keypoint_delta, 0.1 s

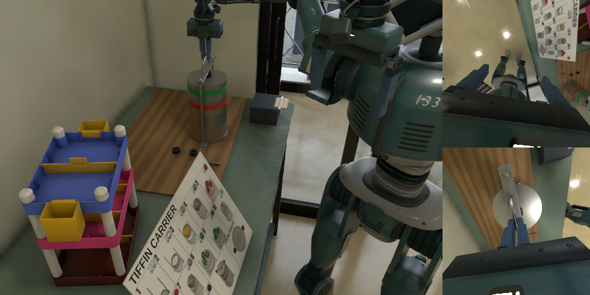R -57 586 1315, 0 100 1, 98 0 -21, 7. L 198 329 583, 0 100 0, -67 0 74, 110. Base. Camera 916, 0 60 80, 100 1 0

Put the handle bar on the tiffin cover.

R500505500507500499494500502 L500500500 B500500500
